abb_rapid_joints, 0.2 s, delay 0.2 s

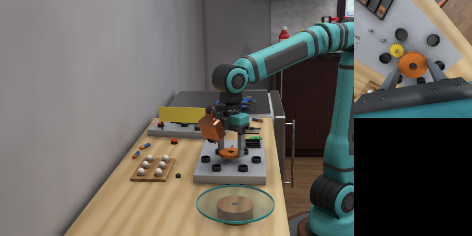R joints -46 -12 115 0 77 -14, 383 337 928, 0 1 -100, -87 49 0, 69. Camera 142 1534 1392, 31 -91 -28, -95 -31 -6
MoveAbsJ [-46.3,-12.2,115.1,0.0,76.6,-14.5], vmax, fine, tool0;
g_MoveTo 69.0;

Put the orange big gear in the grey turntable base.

MoveAbsJ [-46.3,-12.0,116.0,0.0,75.5,-14.5], vmax, fine, tool0;
g_MoveTo 59.2;
